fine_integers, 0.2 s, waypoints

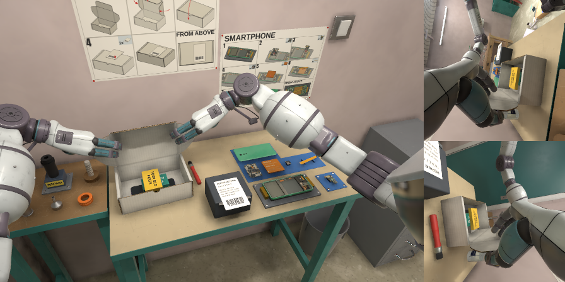R 856 62 160, 46 54 -70, -61 77 19, 51, tips 21 22 154, 30 93 155, 6 93 154. L 848 317 157, 48 -51 -71, 58 79 -18, 50, tips 21 -23 153, 29 -93 154, 5 -93 154. Base. Camera 123 215 712, 75 -25 -61, -31 -95 2
85574,6154,16011,-7102,23159,5475,5065,2118,2196,15360,2992,9288,15471,605,9313,15449,84838,31721,15655,6676,23305,-5096,5033,2125,-2258,15308,2932,-9333,15432,548,-9329,15415,0,0,0

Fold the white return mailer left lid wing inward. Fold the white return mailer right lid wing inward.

85593,6005,15911,-6268,23311,5158,4304,2118,2596,15360,2992,8788,15471,605,8813,15449,84790,31965,15570,5685,23386,-4859,4440,2125,-2558,15308,3032,-8933,15432,548,-8929,15415,3,46,-7
